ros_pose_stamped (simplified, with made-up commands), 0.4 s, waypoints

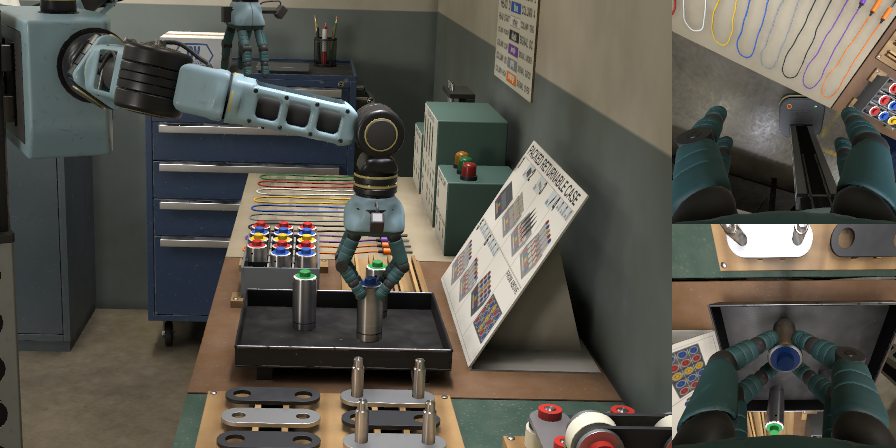R 333 -642 132, 0 0 -100, -90 43 0, 12, tips 19 -12 130, 19 15 130, -19 15 130, -19 -13 131. L 465 171 337, 0 0 -100, 0 -100 0, 112, tips 19 66 131, 19 -66 131, -19 -66 131, -19 66 131. Base. Camera -364 -1911 603, 43 86 -26, 90 -44 3
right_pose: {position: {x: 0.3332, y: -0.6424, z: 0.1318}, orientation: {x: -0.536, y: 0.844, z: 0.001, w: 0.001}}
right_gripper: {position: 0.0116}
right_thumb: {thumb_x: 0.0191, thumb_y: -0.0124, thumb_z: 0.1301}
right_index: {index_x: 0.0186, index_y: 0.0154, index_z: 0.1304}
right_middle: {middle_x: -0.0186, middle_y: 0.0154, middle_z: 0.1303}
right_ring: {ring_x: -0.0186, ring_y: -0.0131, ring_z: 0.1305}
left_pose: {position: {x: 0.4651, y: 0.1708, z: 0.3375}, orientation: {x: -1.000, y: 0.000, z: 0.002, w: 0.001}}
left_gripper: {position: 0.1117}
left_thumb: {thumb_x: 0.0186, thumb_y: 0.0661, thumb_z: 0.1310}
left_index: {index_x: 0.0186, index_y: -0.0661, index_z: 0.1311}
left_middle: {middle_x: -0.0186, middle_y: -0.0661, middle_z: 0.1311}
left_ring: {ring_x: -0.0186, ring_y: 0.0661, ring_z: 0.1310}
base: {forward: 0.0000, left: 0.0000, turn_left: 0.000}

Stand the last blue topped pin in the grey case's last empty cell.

right_pose: {position: {x: 0.3260, y: -0.5492, z: 0.2028}, orientation: {x: -0.535, y: 0.845, z: 0.001, w: 0.001}}
right_gripper: {position: 0.0000}
right_thumb: {thumb_x: 0.0181, thumb_y: -0.0024, thumb_z: 0.1261}
right_index: {index_x: 0.0186, index_y: -0.0026, index_z: 0.1224}
right_middle: {middle_x: -0.0186, middle_y: -0.0016, middle_z: 0.1223}
right_ring: {ring_x: -0.0186, ring_y: 0.0039, ring_z: 0.1225}
left_pose: {position: {x: 0.4644, y: 0.1726, z: 0.3374}, orientation: {x: -1.000, y: 0.000, z: 0.001, w: 0.001}}
base: {forward: -0.0001, left: -0.0001, turn_left: 0.000}
